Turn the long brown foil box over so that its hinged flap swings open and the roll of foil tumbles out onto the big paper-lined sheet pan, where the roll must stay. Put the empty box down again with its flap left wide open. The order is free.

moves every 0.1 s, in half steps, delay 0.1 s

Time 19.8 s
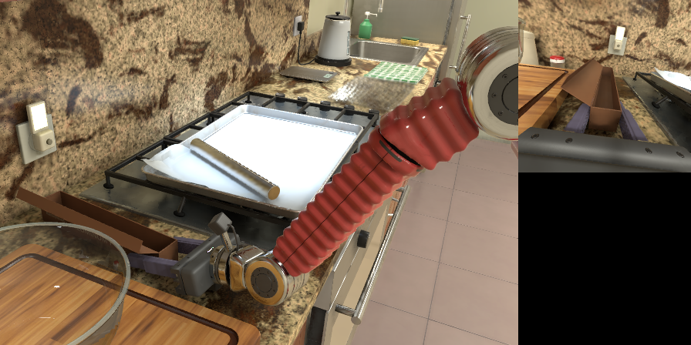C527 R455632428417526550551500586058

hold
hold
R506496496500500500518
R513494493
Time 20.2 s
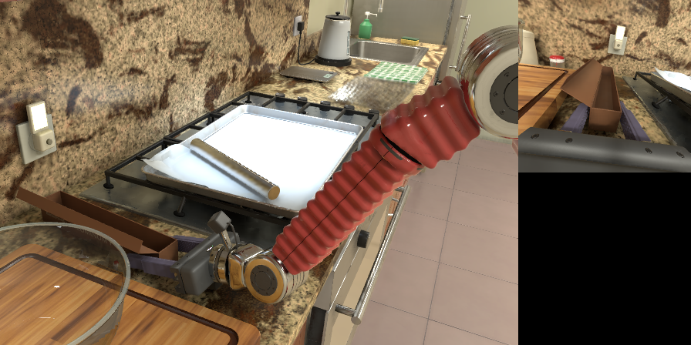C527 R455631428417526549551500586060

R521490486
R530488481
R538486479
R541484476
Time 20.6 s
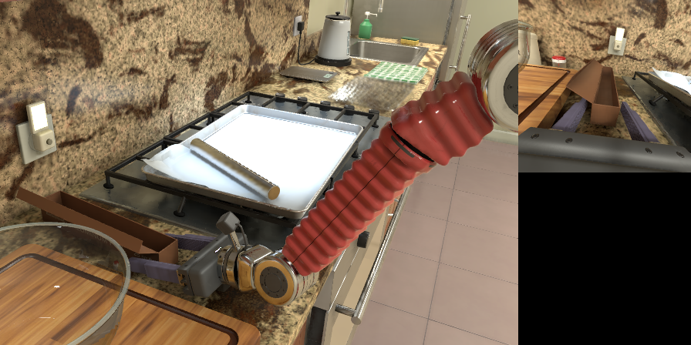C527 R459630426417526549551500586078

R545480473
R546476471
R546466471
R542456474
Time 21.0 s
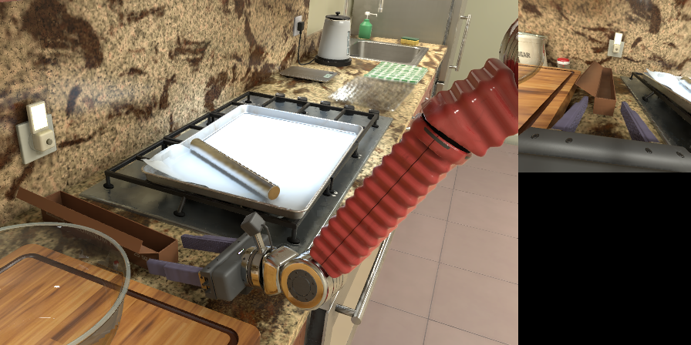C527 R469626420417526549551500586078

R531454482
R518458491
R509468496
R504480497
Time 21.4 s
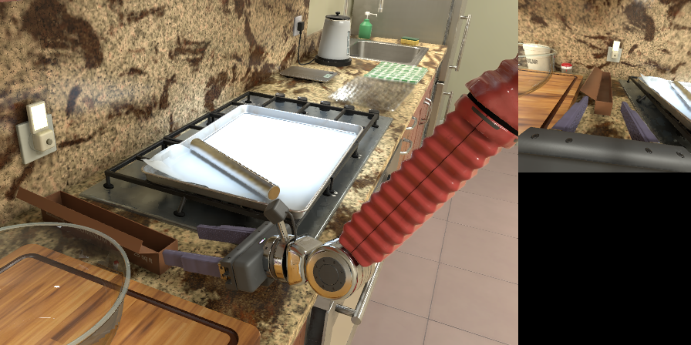C527 R476617416417526549551500586078

R501490498
hold
hold
hold
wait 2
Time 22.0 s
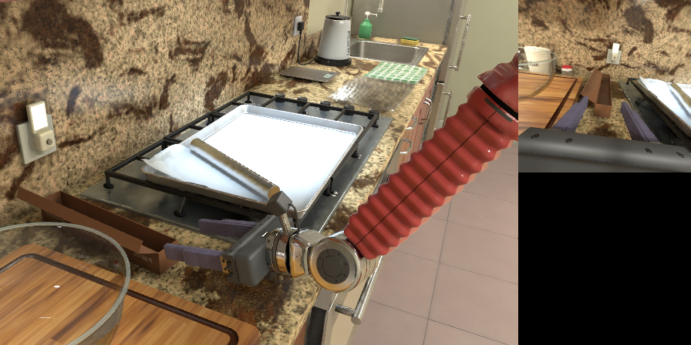C527 R476615415417526549551500586078

R499498502
hold
hold
hold
hold
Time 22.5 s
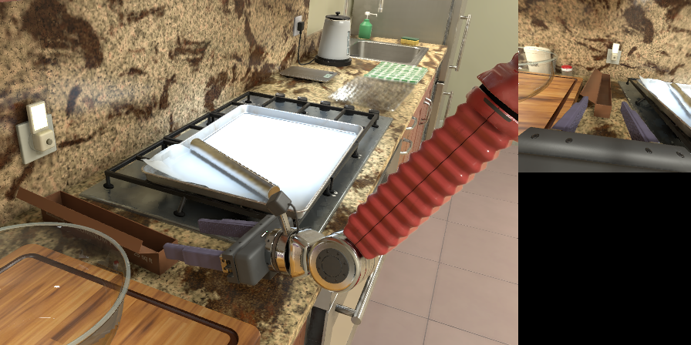C527 R476615416417526549551500586078

hold
hold
hold
hold
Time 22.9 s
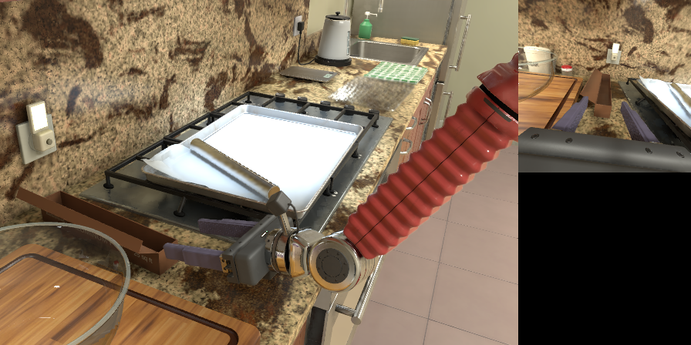C527 R476615416417526549551500586078

hold
hold
hold
hold
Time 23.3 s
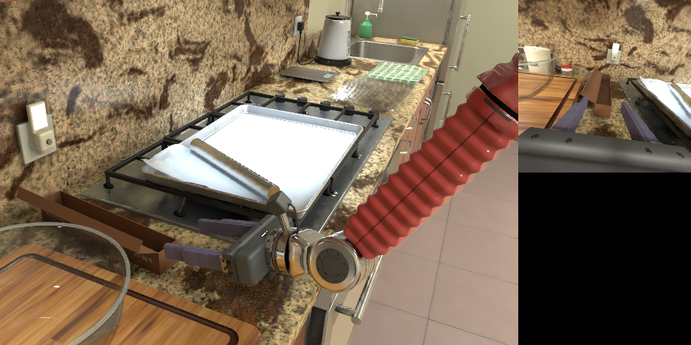C527 R476615416417526549551500586078

done
